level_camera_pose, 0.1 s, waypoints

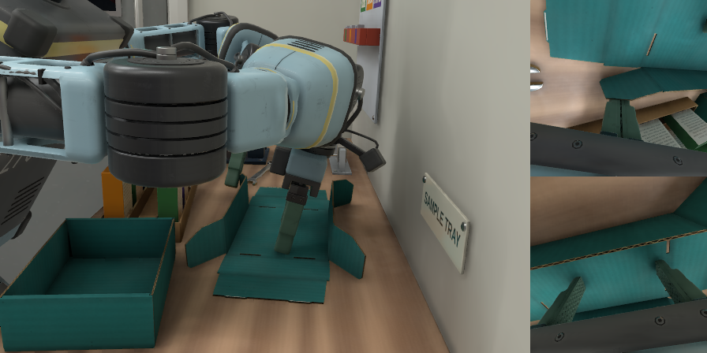R 35 269 690, -23 97 3, -11 0 -99, 95. L -52 250 872, -22 89 -40, -8 -43 -90, 0. Base. Camera 1124, 0 27 96, 100 -2 0
R509567422477597503489500401095 L487563468478589460492457410000 B500500500

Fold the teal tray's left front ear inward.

R509573422476597503489500401095 L501564464495591458488458410005
